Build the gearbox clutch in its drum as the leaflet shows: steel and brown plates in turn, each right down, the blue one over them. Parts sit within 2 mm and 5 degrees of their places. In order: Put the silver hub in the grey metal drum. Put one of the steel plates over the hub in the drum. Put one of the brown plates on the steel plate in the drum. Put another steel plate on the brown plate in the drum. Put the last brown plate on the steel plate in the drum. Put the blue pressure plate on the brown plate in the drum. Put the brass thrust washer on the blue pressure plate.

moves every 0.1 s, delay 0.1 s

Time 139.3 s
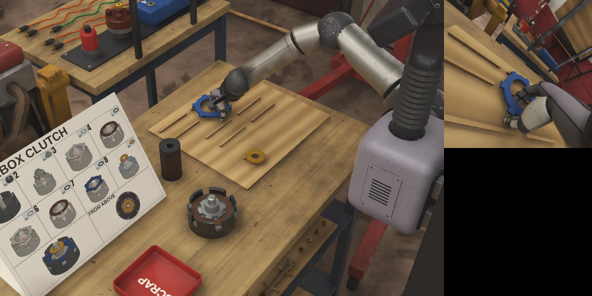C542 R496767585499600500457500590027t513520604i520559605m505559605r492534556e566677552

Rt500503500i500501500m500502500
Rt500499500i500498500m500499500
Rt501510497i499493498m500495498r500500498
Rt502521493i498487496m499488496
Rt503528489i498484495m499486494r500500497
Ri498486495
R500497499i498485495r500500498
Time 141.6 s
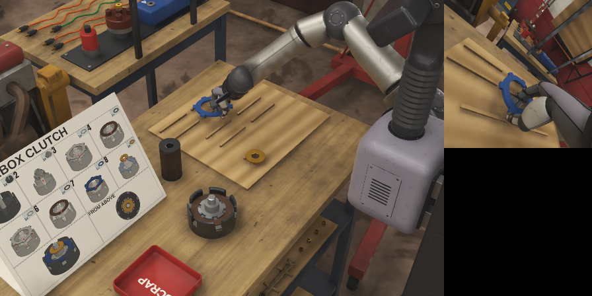C542 R498759574499600500452499588018t512525604i519555605m506556605r492536546e569668550

R508478432501482500500
R508479429501480500500
R508480427501479501500
R508481427501478501500e506479487
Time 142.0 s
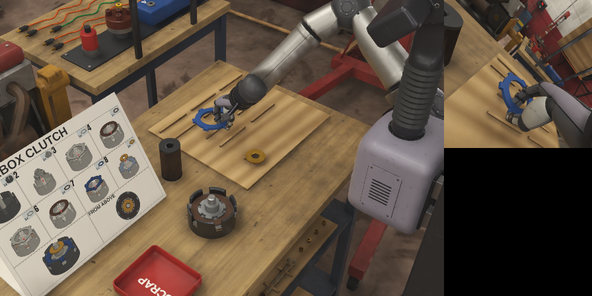C542 R500752552499600501435498576018t512525604i519555605m506556605r492536546e572658545

R507482427501477501500
R506483427501477501500
R506484427500477501500
R505486426500478501500
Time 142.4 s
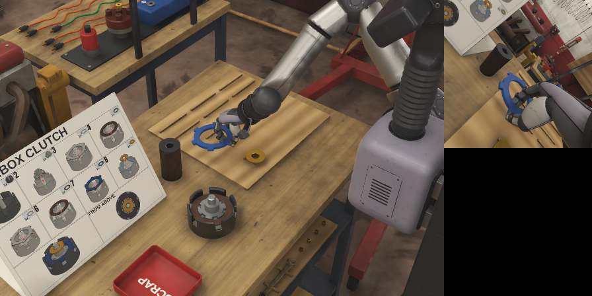C542 R503747528497600501417497556018t512525604i519555605m506556605r492536546e572652540

R505488426500479501500
R504490427500480501500t504525490i499485495m498485493
R504493429500482501500
R503496432500485501500e482499476
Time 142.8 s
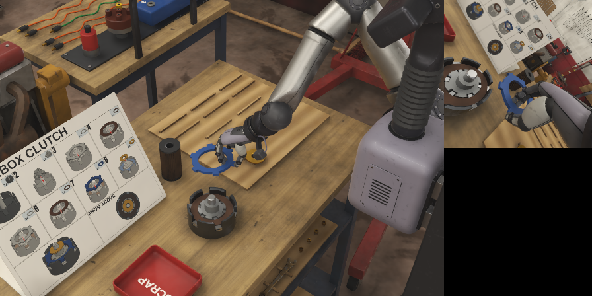C542 R504744504496600501407496536018t512525604i520555605m506556605r492536546e569649532

R501500440500489501500
R500504451
R499505465500497501500
R499505477
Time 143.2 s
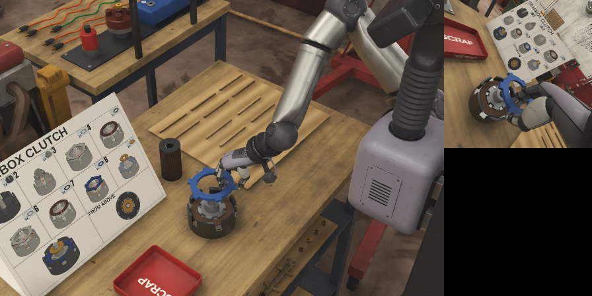C542 R504745487496600500404496527018t512525604i520555605m506556605r492536546e562650525

R500503488
hold
R500499498
hold
hold
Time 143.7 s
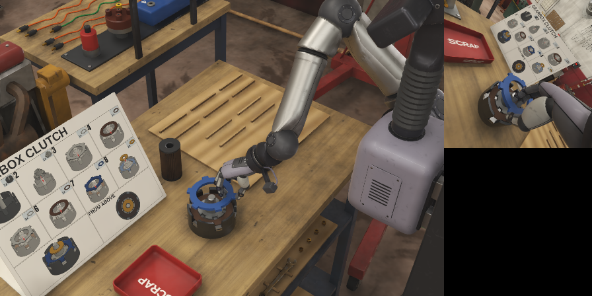C542 R504746484495600500404495526018t512525604i520555605m506556605r492536546e560651523

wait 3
Rt505525490
R500499501
hold
hold
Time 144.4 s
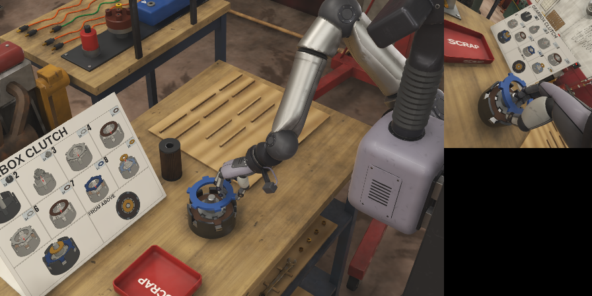C542 R504746484495600500404495526018t514525604i520555606m505555605r492536546e560651523

hold
R501502500
R501506500501500500500
R501512500
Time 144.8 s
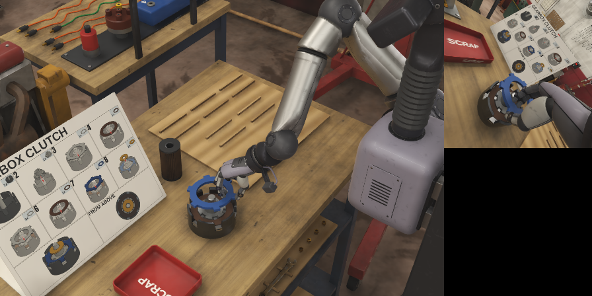C542 R504746484495600500404495526018t514525604i520555606m505555605r492536546e560651523

R500516500
R500517500501500500500
R500515500
R500512499
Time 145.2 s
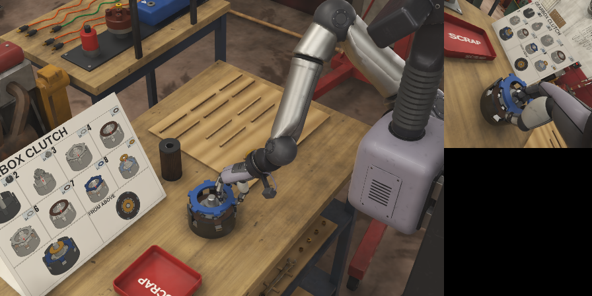C542 R504751485496600501404496526018t514525604i520555606m505555605r492536546e557654522

R501509499t502525490
R501505500
R501502500
hold
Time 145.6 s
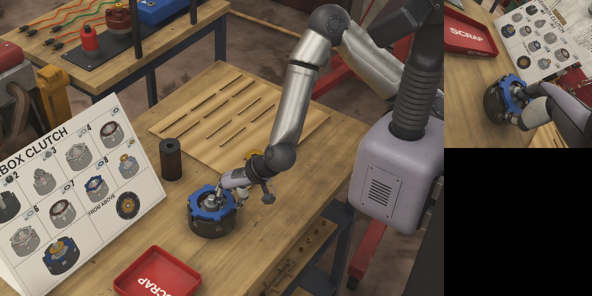C542 R504755485496600502404496526018t514525604i520555606m505555605r492536546e555656522

R500500499t501519493i498488496m499489494
Rt500507498i499496499m500496498
Rt500499500i500501500m500501500
Rt500498500i500502500m500502500
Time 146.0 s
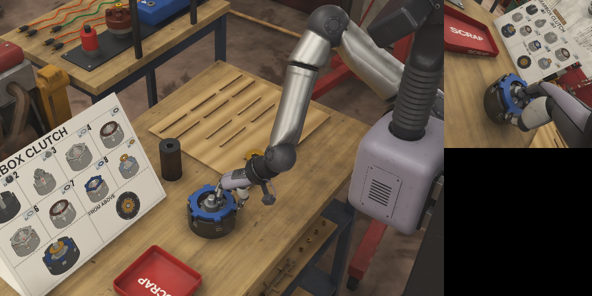C542 R504755485496600502404496526020t513523604i520556606m505556605r492536546e555657522

Rt501498500i500503500m500503500
Rt500499500i500502500
R501499500t500498500r500499504
R501494500
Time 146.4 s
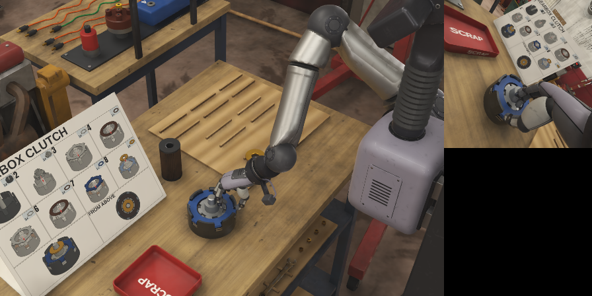C542 R504755485496600502404495526024t514522604i520559606m505558605r492536547e555657522

R502488499r500499503
R502482499r500499502
R503478499t499500500r500499503
R502480499i500499500r500499504
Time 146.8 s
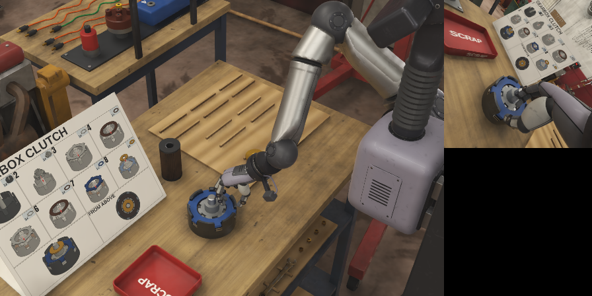C542 R504751485496600502404495526025t514521604i520559606m505559605r492534551e557654522

R502485499r500500504
R501492499
hold
R500498499t500500501
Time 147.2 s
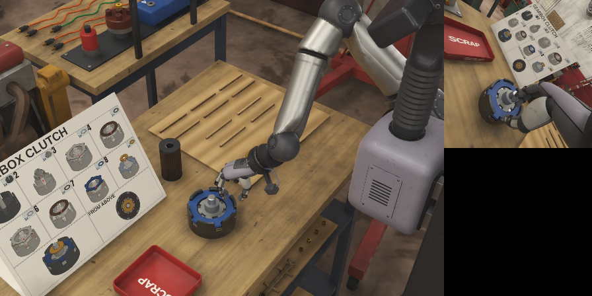C542 R505746484496600502404495526025t513521604i520558606m505559605r492534555e560651522

hold
hold
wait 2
R502499506t500492500i500508500m500507500
R504498514500501500500t500484500i500516500m500516500
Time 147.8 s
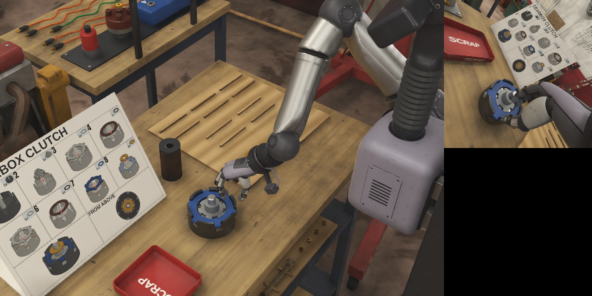C542 R505746484496600502404495526025t513521605i520558606m505559605r492534555e560650522

R508499527500504500500t500483500i500517500m500516500
R512500539500508500500
R515504550500512500500
R517507557500515500500e521502532
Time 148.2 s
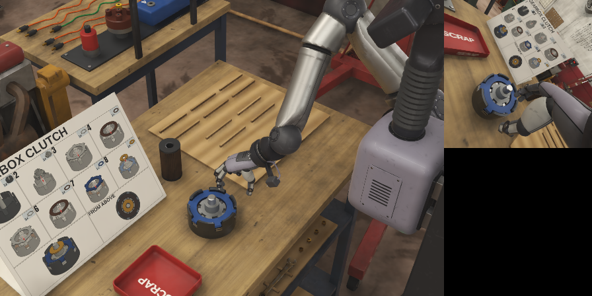C542 R507746493496600502405495531059t513504605i520575606m506575605r492534555e565649528

R518510561500517499500
R519513562499517499500
R519515563500517499500
R519517561500517500500
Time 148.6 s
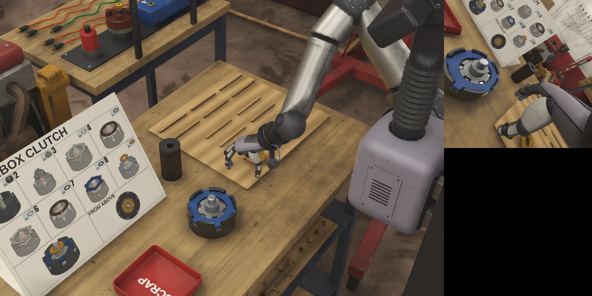C542 R513749513496600501412496548061t513503605i520576606m506576605r492534555e572651539

R517519558500515500500
R516519553500513500500e518516527
R513519544500509500500
R511517535
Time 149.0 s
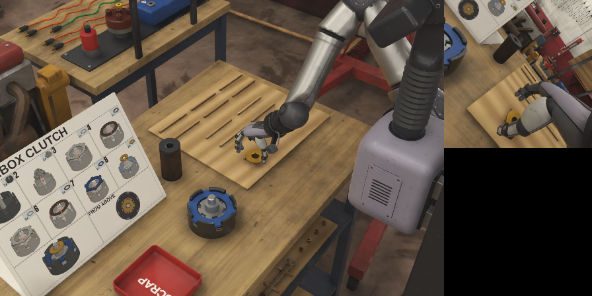C542 R519756533497600501422497562061t513503605i520576606m506576605r492534555e579656548

R507514524
R504510515
R502506507
hold
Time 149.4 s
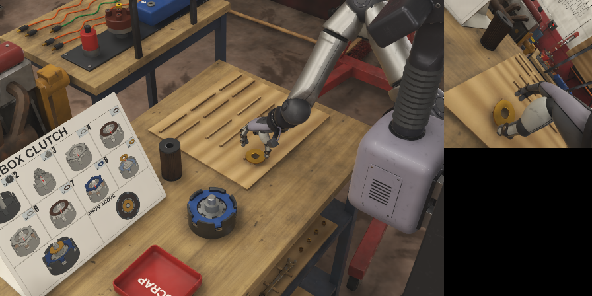C542 R521760541497600502423497564061t513503605i520576606m506576605r492534555e581659552

hold
hold
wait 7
R499504498501501500500
R499509498
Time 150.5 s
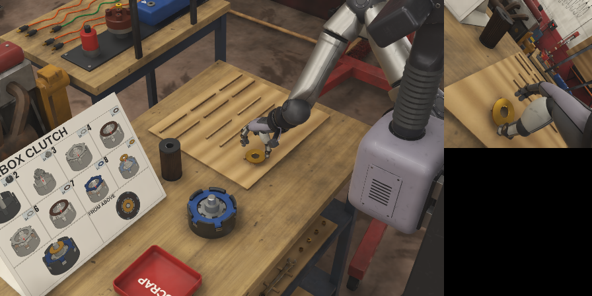C542 R521761541497600502423496564061t513503605i520576606m506576605r492534555e580659552

R499514498
R500516498
R500513498
R500509498500500499500
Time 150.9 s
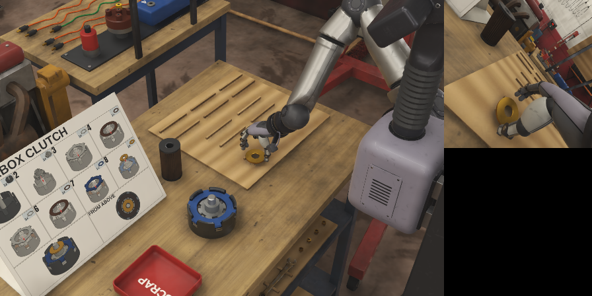C542 R521765541497600502424496565061t513503605i520576606m506576605r492534555e578662552

R500505499
R499502500
hold
hold
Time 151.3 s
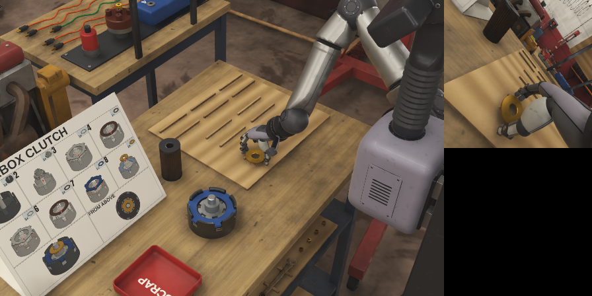C542 R521767541498600502424497565061t513503605i520576606m506576605r492534555e576664553

hold
Rt500502500i500498500m500496500
Rt500503500i500497500m500495500
Rm500495500
Rt500503500i500497500m500495500
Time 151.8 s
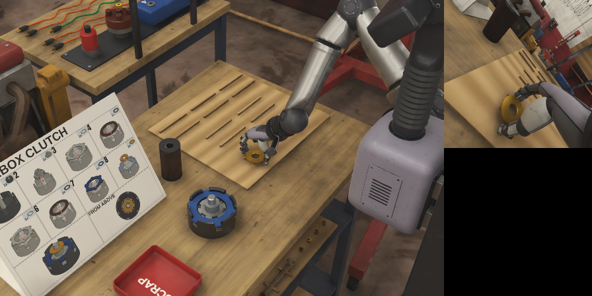C542 R521767541498600502424497565056t513504605i520574606m505572605r492534555e576664553

Rt500503500i500497500m500495500
Ri500497500m500495500
Rt500498500i500496500m500501500
Rm500501500
Ri500496500
Rt500499500i500495500
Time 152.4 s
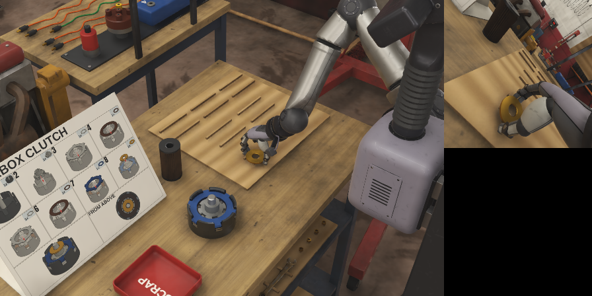C542 R521767541498600502424497565053t513504605i520569606m505570606r492534555e576664553

Ri500500499m500499500
Rt500505500i500498499m500497499
Rt500510500i499496499m500495499r500500498
Rt500511500i499495500m500494499
Rr500500497
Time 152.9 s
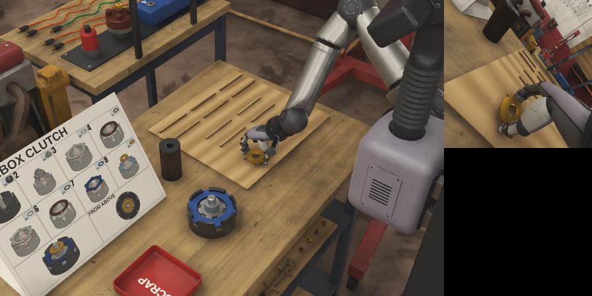C542 R521767541498600502424497565050t513506605i520567605m505568605r492534554e576664553

Rt500510499i500493499m500494499
Ri500493499r500500498
Rr500500498
Rr500500498
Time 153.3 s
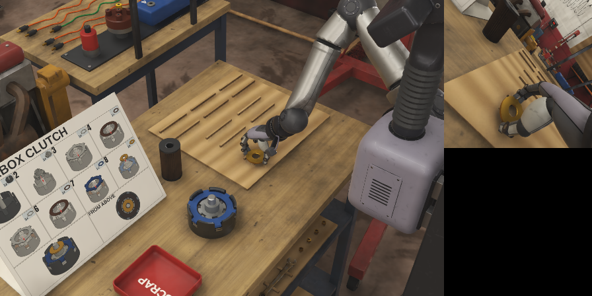C542 R521767541498600502424497565049t512506604i520567605m505568605r492534551e576664553

hold
Rt501511500i499494500r500500498
R500496499
R500491498
R498484494t501510500r500501498
